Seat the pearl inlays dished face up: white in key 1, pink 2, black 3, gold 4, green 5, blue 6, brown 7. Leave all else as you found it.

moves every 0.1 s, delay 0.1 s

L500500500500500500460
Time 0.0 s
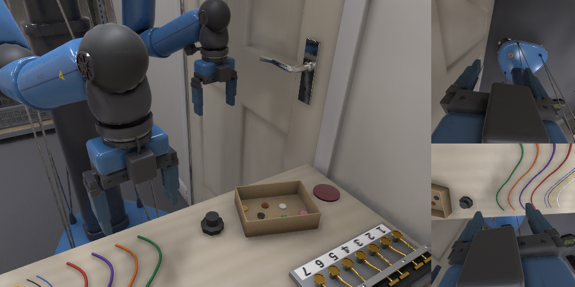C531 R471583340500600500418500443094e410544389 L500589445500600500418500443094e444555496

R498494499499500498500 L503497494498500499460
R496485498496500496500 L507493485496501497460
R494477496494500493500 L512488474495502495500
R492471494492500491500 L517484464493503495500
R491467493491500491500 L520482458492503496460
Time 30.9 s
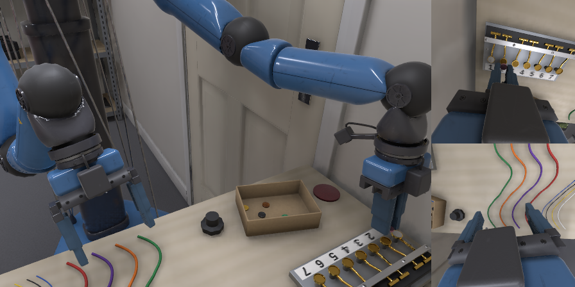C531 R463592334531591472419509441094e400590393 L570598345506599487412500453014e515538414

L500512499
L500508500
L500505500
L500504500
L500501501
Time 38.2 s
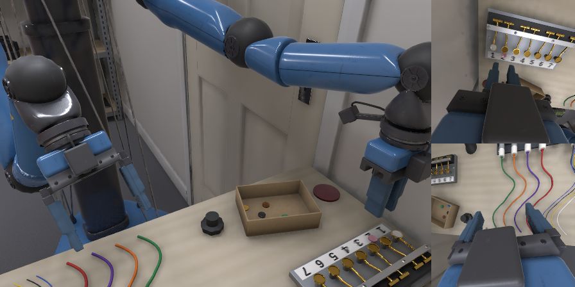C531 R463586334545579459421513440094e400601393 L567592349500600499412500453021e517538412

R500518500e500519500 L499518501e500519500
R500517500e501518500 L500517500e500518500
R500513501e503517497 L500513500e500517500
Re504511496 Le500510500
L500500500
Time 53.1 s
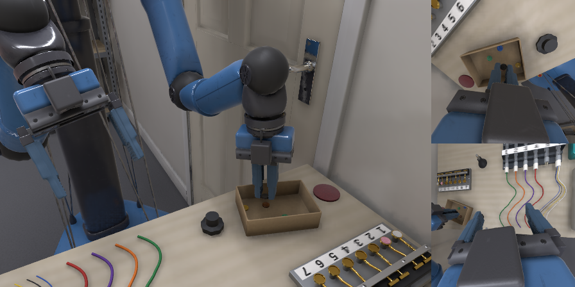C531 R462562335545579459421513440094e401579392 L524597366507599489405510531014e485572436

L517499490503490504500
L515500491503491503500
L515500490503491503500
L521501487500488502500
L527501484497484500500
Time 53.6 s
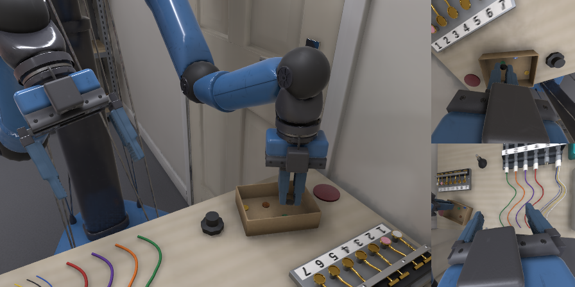C531 R463562334545579459421513440094e401579392 L533596360501600496401502512014e493563427

L530502483495482499500
L531501482495482499500
L531501482495483499500
L530501482495483499500
L530501482495483499500
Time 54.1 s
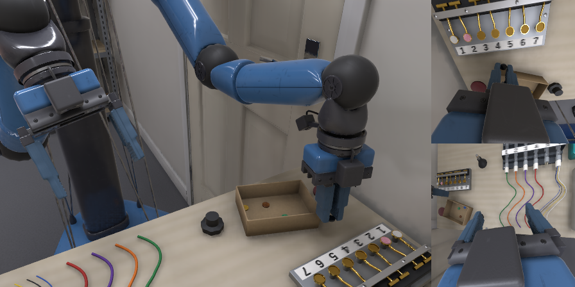C531 R463562335545579459421513440094e401579392 L549597350504599490402502480014e502551421

L529501483496483499500
L523501486496486499500
L516500490497491499500
L508499495
L502499499499499499500
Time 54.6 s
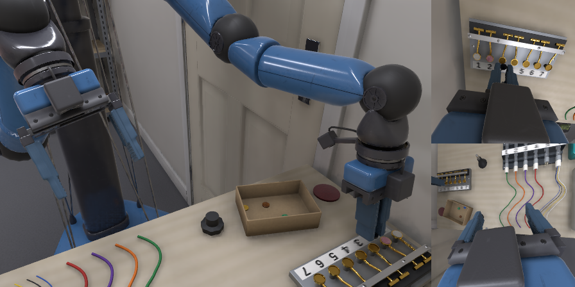C531 R463562334545579459421513440094e401579392 L563598342508599485411500454014e510535414

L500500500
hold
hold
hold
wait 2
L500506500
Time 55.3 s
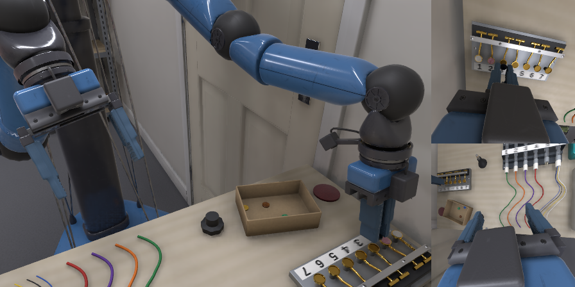C531 R463562335545579459421513440094e401579392 L563598341509598484411500454014e510535414

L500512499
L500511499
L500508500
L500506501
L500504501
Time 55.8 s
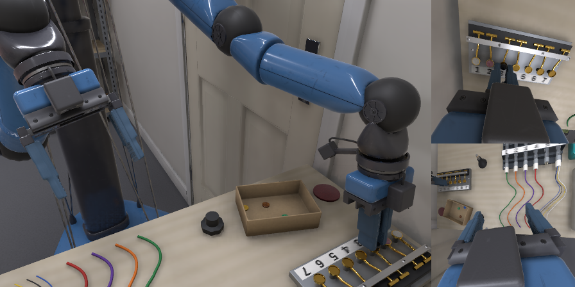C531 R463562334545579459421513440094e401579392 L563602341509598484411500454014e511532414

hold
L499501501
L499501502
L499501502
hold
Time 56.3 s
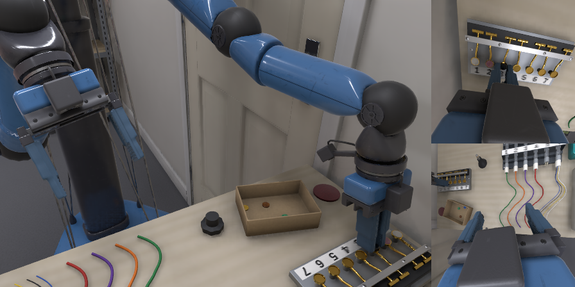C531 R463562334545579459421513440094e401579392 L563603341509598484411500454014e511534414

hold
L499501502500500501507
hold
hold
L499501502501500500500
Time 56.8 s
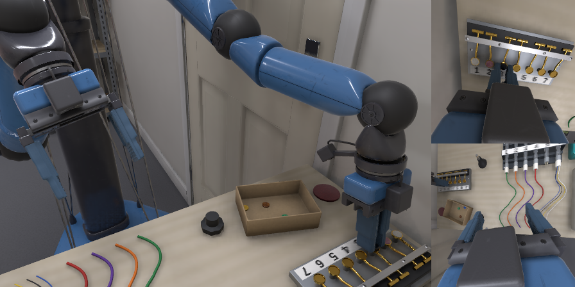C531 R463562334545579459421513440094e401579392 L563603341508598483411500454014e511534414

hold
hold
hold
hold
L499495500
L499490501
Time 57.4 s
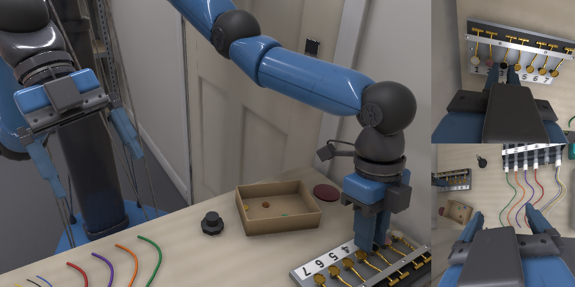C531 R463562335545579459421513440094e401579392 L563604342508598484411500454021e510534414

L497484502500504500500
L493481504501508500500
L488486506502513499500
L485494508502516499500
L484499509502517499500
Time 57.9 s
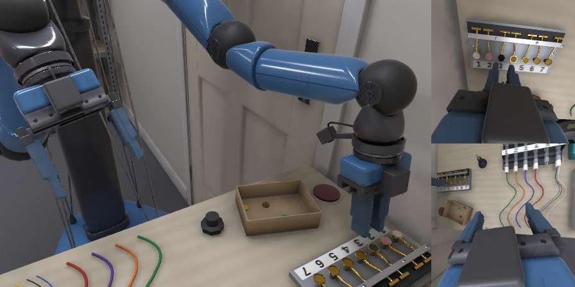C531 R463562335545579459421513440094e401579392 L560596343507599484407501464021e508541417

L484501509502518499500
L484501509503518499500
L484500509503518499500
L484500509502518499500
L484501509502517499500
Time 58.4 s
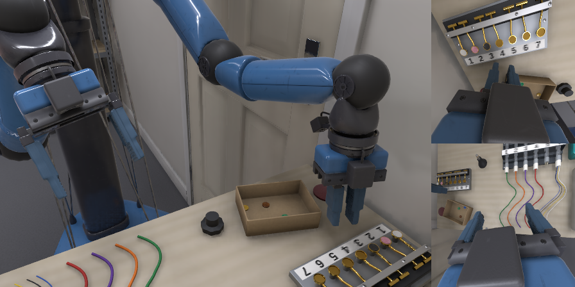C531 R463562335545579459421513440094e401579392 L551596348505599487400505498021e503551421

L485500509503517499500
L485500509503518499500
L484501509502518500500
L484501509502517500500
L485500509503517499500
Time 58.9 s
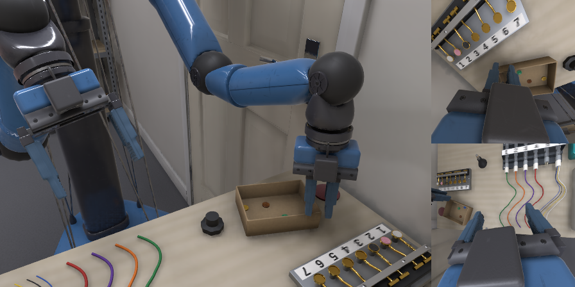C531 R463562334545579459421513440094e401579392 L543596354502599489405506532021e498558424

L485500509503518499500
L484500509502518499500
L484500510502517499500
L485500509502517499500
L485501509502518499500
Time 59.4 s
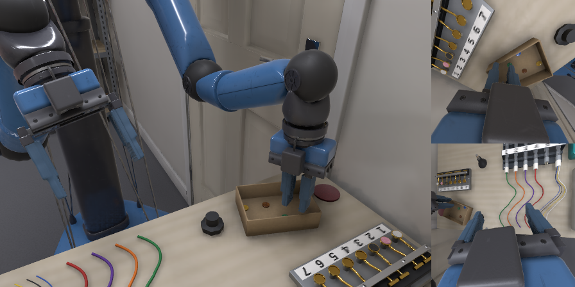C531 R463562334545579459421513440094e401579392 L534596359502600493421506562021e493563428

L485500509501518498500
L485500509499517497500
L485500509498517496500
L484500509498517495500
L484500509498517495500
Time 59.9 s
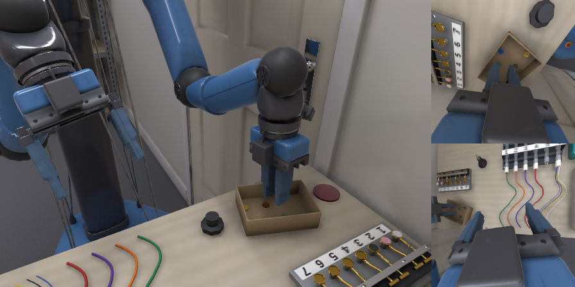C531 R463562334545579459421513440094e401579392 L526597364504600492447510584021e487570433

L485501509498517495500
L486501509499517495500
L486500509499517495500
L489500507500513496500
L492500505500509497500
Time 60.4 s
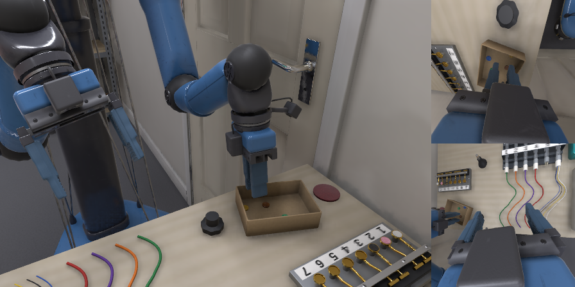C531 R463562335545579459421513440094e401579392 L518597369511598485479517596021e480576441

L496500502
hold
hold
hold
hold
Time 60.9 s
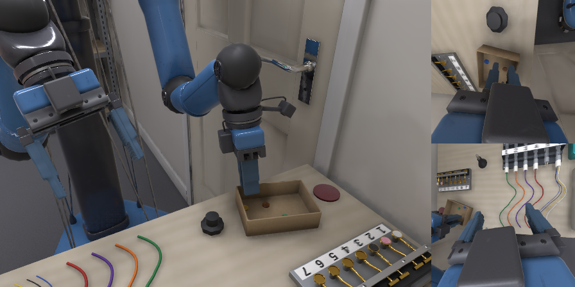C531 R463562334545579459421513440094e401579392 L516597370512598484487517598021e479578443

hold
L500509501503500502500
L500518501507500504500
L501523500509500505500
L501524500509500505500
L500518500507500504500
